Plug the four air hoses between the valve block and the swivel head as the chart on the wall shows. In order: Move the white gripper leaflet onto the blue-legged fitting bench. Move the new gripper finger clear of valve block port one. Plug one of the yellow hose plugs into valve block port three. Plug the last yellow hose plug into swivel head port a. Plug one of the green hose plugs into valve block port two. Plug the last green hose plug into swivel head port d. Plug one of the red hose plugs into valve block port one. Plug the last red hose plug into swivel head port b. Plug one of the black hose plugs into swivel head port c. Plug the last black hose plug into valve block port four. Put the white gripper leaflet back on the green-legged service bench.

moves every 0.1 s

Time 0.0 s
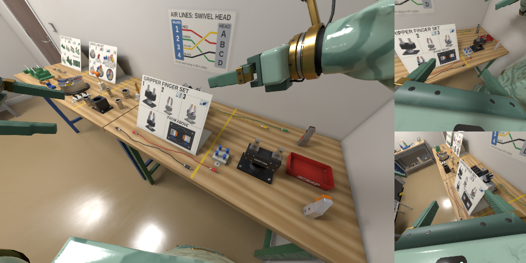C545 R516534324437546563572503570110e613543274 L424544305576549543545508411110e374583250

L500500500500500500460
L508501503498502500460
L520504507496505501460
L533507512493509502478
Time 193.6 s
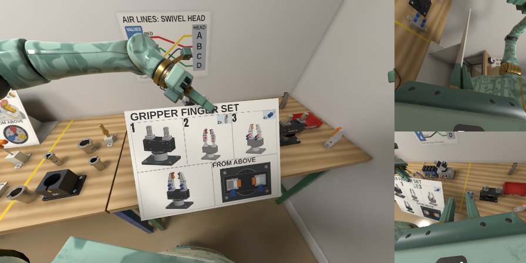C545 R593528311460564565585500553026e636533218 L508554321581551472514436424003e401526301

L501544501499499500500
L498536499
L498526499
L499517499
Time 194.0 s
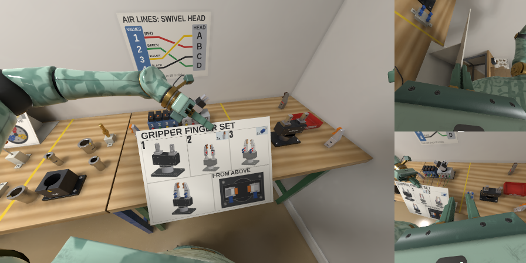C545 R593528311460564565585500553026e637533218 L509573322581551472514436424003e402534303

L500512499
L500508499
L499505499
hold
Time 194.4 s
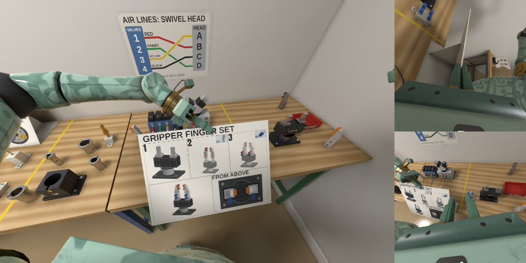C545 R593528311460564565585500553026e636533219 L509576322581551473514437424003e402536304

hold
L499503500
L499501501
L498501506
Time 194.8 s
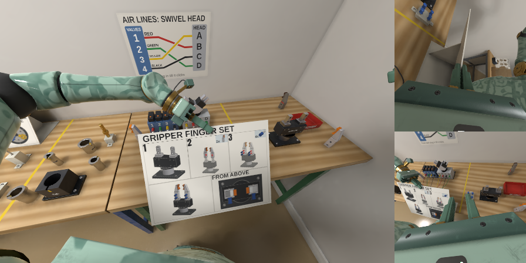C545 R593528311460564565585500553026e636533218 L509576322581551472514436424003e402536303

L496500512
L494501519e506498503
L493501524
L493501528
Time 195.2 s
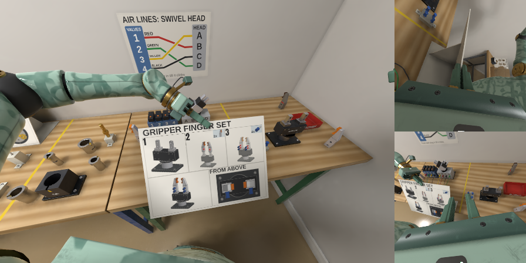C545 R593528311460564565585500553026e636533218 L507576328581550471514435425003e404536304

L493501529
L493501530
L493501529501498501500
L494501525
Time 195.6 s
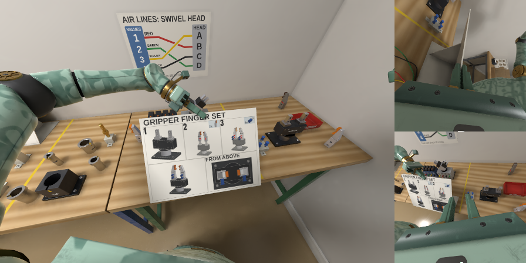C545 R593528311460564565585500553026e636533218 L504576340581550471513435425003e409538307

L496501518
L497501512
L498501507
hold
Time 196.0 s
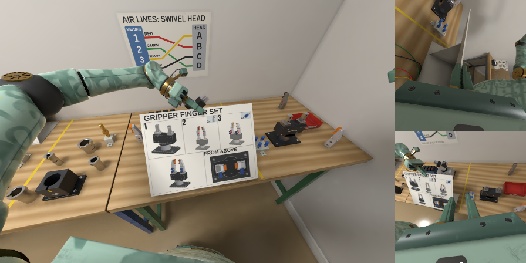C545 R593528311460564565585500553026e636533218 L502576346582550472514434426003e411539308

hold
hold
L498501507
L496501514
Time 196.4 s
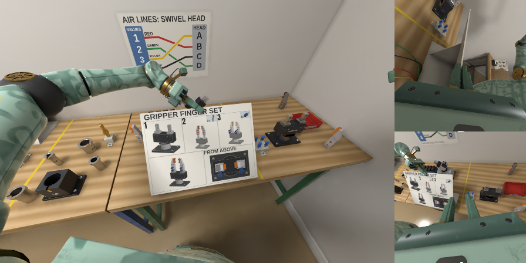C545 R593528311460564565585500553026e636533219 L502576348582550471514434426003e412539308

L495501521
L495501524
L495501526
L496501526
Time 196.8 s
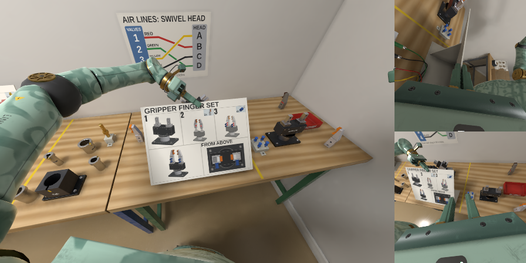C545 R593528311460564565585500553026e636533218 L499576358582550471514434426003e419540310

L497501524
L497501520503499501500
L498502512505499502500
L500502503507499502500
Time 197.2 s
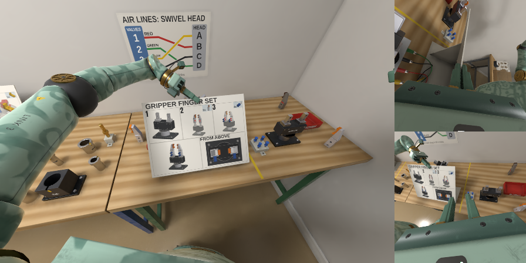C545 R593528311460564565585500553026e636533218 L499575364582551473515436424003e428541312

L500503496508499503500
L501503491509500503500
L501504489509501503500
L501504489508501502500
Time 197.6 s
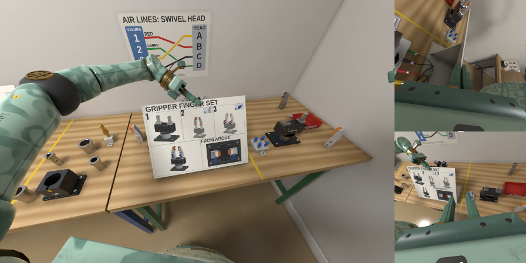C545 R593528311460564565585500553026e636533219 L499576361581555479517444419003e420539310

L500504492
L500504497503501502500e495495497
L499503500e499494498
hold
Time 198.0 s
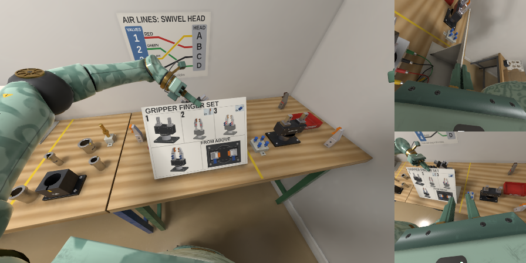C545 R593528311460564565585500553026e636533219 L500576358581556480517447417003e416538309

hold
L499503500
L499503501502500501500
L497502504
L495501506503500502500
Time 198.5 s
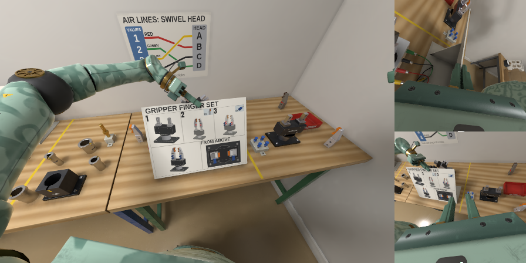C545 R593528311460564565585500553026e636533219 L499576359581556481517447417003e417538310

L496502507
L498501506503500501500
L499501504503500501500
L500502502504500501500
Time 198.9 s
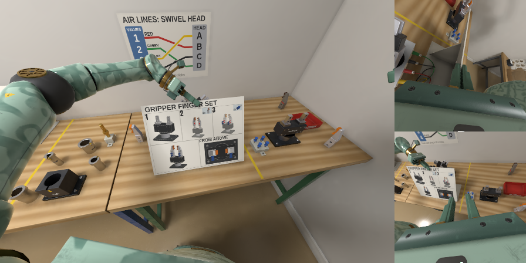C545 R593528311460564565585500553026e636533218 L498577361580558483517450415003e417538310

hold
L500501499
L500501499502500501500
hold
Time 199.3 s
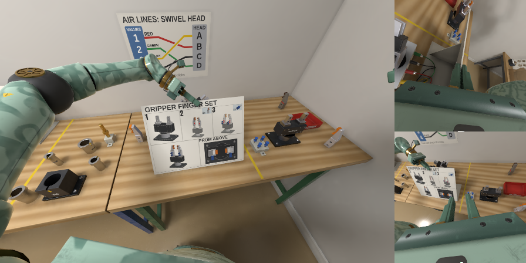C545 R593528311460564565585500553026e636533218 L498577361580558483517452414003e417537309

L500501499501500501500
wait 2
L500502499501500501540
L500502499501500501540
L500502499501500501540
L500502499501500501540
L500501499501500501536
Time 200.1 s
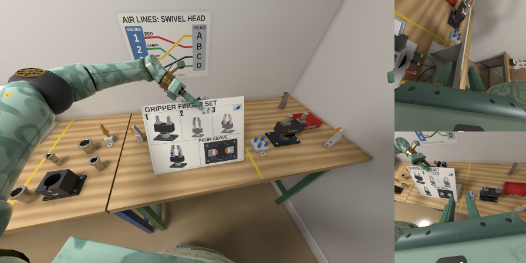C545 R593528311460564565585500553026e636533218 L498578361579559484518452414043e417538309

L500499499
L499498499
L489492502
L478483504500500500506
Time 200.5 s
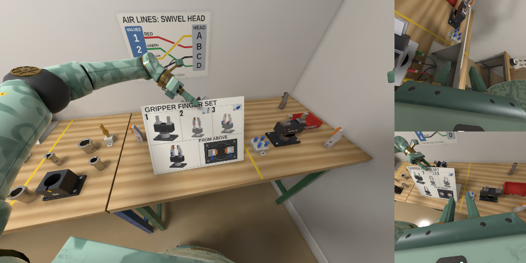C545 R593528311460564565585500553026e636533218 L495575362579559484518453414050e416537309

L468474504501500500500
L464468502502499501500
L467466496505495504500
L473467490509490506500
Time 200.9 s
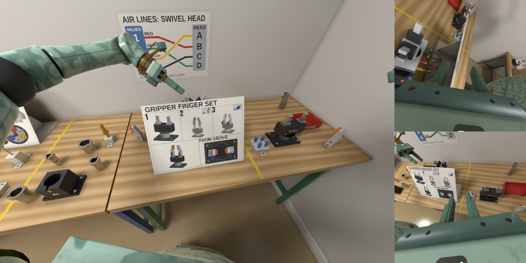C545 R593528311460564565585500553026e636533218 L482562361578562492524458413050e406530304

L477467485512488507500
L479467482513487507500
L480466482512487507500e470472467
L480466482512488508500e475474467
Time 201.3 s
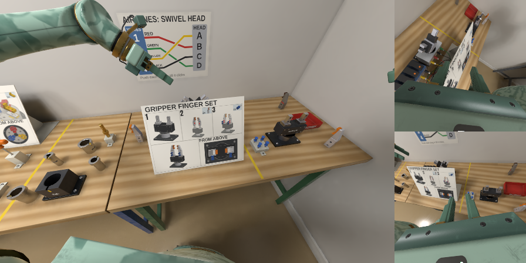C545 R593528311459564565585500553026e637533218 L473548354570569519545478413050e390518290

L479465482512488508500e479477468
L479466483512488507500e482482470
L482471485510490506500
L486478488507492505500
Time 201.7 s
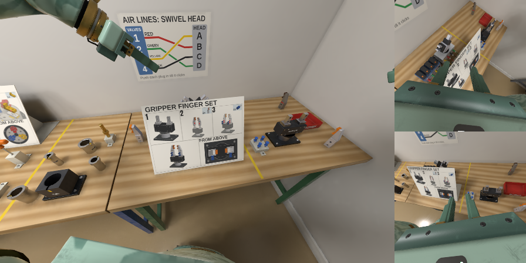C545 R593528311459564565585500553026e637533219 L465536347560570539559495419050e381511278

L492487493504495504500
L496494497502497502500
L499497499
hold
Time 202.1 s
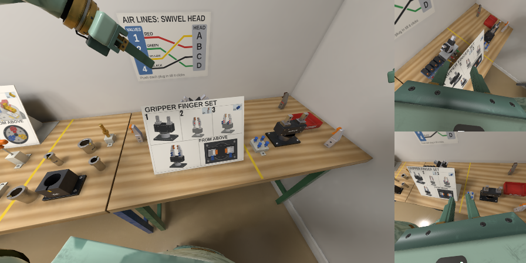C545 R593528311460564565585500553026e636533218 L463532345555571545563500422050e380509274

hold
L500500500
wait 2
R500500500500500500540 L500500500500500500540
R500500500500500500540 L500500499500500500540
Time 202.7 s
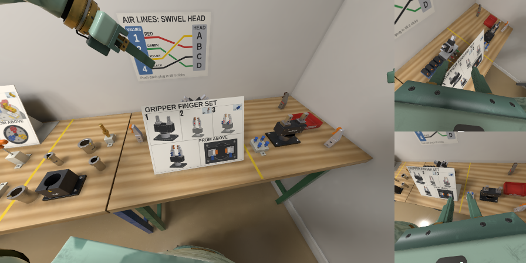C545 R593528311460564565585500553046e636533218 L463532345555571545563500422071e380509275

R500500499500500500540 L500500499500500500540
R500499499500500500540 L499499500500500500524
R500499499500500500539
hold
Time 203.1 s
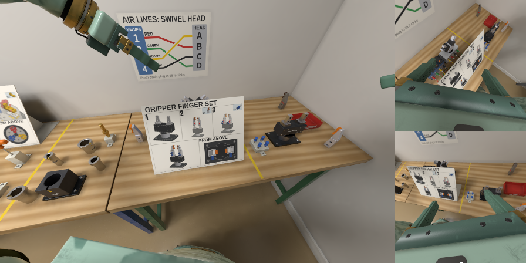C545 R593528311460564565585500553110e636533218 L463532345555571544563500422110e380509274

hold
L500500499
hold
hold
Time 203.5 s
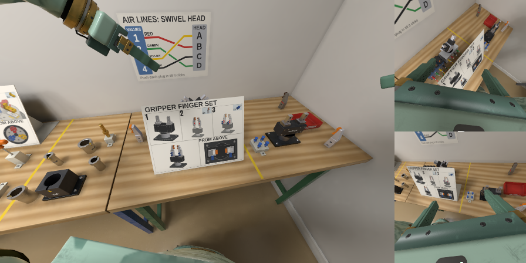C545 R593528311460564565585500553110e636533218 L463532345555571544563500422110e380509274

hold
hold
hold
hold
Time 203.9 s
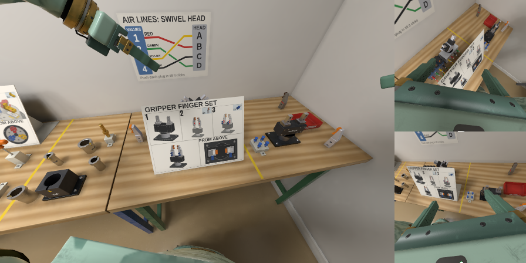C545 R593528311460564565585500553110e636533218 L463532345555571544563500422110e380509274

done
